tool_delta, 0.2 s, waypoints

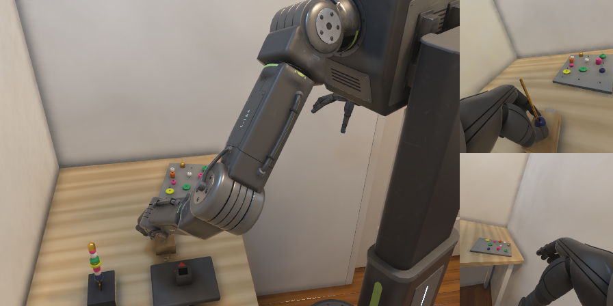R 273 676 1148, -49 86 -14, -76 -34 55, 81, tips 13 -10 103, 18 89 104, 3 90 105, -11 90 102, -24 88 86. L -172 829 870, 26 91 31, 76 0 -65, 7, tips 13 -26 104, 13 -53 105, 6 -37 54, -8 -35 49, -18 -35 44. Base. Camera 882, 0 57 82, 100 1 0

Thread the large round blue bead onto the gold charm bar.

R500500500500500500500t500500500 L500500500500500500493t501495499i500505499m500500500r500500500l500501501 B500500500
